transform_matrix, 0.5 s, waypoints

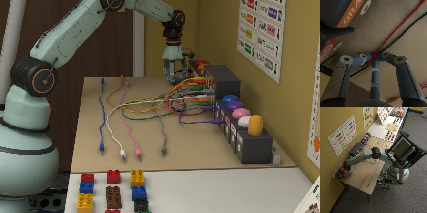R 585 167 754, 4 -2 -100, -100 8 -4, 7, tips 0 -15 145, 11 7 141, 0 7 144. Base. Camera -372 -1710 1292, 41 86 -29, 90 -43 1
matrix: -0.082 -0.996 0.036 0.585 -0.996 0.081 -0.025 0.167 0.022 -0.038 -0.999 0.754; gripper: 0.007; thumb: 0.000 -0.015 0.145; index: 0.011 0.007 0.141; middle: 0.000 0.007 0.144
base: 0.000 0.000 0.000

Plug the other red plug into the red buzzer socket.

matrix: -0.080 -0.996 0.033 0.584 -0.997 0.079 -0.025 0.166 0.022 -0.035 -0.999 0.755; gripper: 0.037; thumb: 0.000 -0.026 0.147; index: 0.024 0.014 0.148; middle: -0.025 0.013 0.146
